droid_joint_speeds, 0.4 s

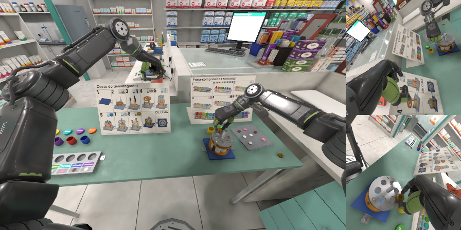R joints 89 32 -94 61 128 -78 -82, 550 -146 114, 1 0 -100, -26 97 0, 9, tips 14 30 124, 16 63 125, 7 45 70, -10 42 62, -21 41 56. L joints 105 38 -80 64 106 -77 -21, 604 201 321, 0 -1 -100, -64 77 0, 16, tips 17 -25 107, 17 -69 108, 7 -44 74, -10 -41 66, -21 -39 60. Torso joints 459. Base. Camera 109 16 557, 74 14 -66, 19 -98 0

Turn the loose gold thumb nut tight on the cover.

[0.00, 0.00, 0.00, -0.01, 0.00, 0.00, 0.00, 0.84, -0.019, -0.010, 0.000, 0.018, 0.010, 0.000, 0.000, 0.000, 0.000, 0.000, 0.000, 0.000, 0.000, 0.000, 0.000, 0.00, 0.00, 0.00, -0.01, 0.00, 0.00, 0.00, 0.83, 0.000, 0.000, 0.000, 0.000, 0.000, 0.000, 0.000, 0.000, 0.000, 0.000, 0.000, 0.000, 0.000, 0.000, 0.000, 0.000, 0.000, 0.000, 0.000]
